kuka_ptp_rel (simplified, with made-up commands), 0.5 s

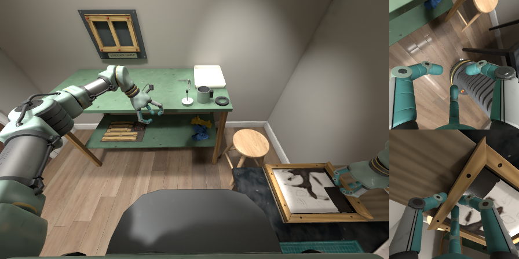R joints 71 96 -92 103 -119 82 74, 300 -590 804, 0 -4 -100, -1 100 -4, 21, tips 0 -24 147, 13 10 145, -13 10 146. L joints 83 32 -85 57 -100 93 -96, 630 195 878, -1 -42 -91, -1 -91 42, 46, tips 0 31 133, 27 -16 133, -27 -15 133. Torso joints 317. Base. Head 0 47. Camera 104 -2 1351, 68 0 -74, -1 -100 0

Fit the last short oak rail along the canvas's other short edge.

R: PTP_REL {A1 -0.92, A2 -0.59, A3 -0.99, A4 -0.55, A5 0.47, A6 -2.35, A7 1.09}
R: GRIP(6.8)
L: GRIP(46.3)
